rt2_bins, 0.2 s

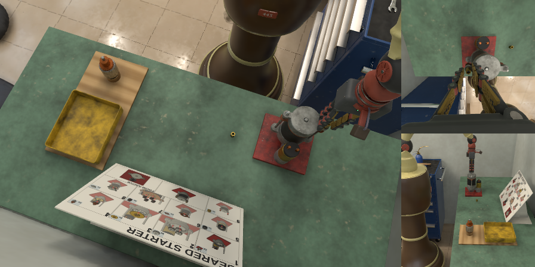R 568 204 1051, 0 0 -100, -6 -100 0, 22. Base. Camera 871 -75 1741, -27 -5 -96, -23 97 1

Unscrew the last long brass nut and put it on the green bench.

0 128 128 128 128 128 107 213 128 128 128
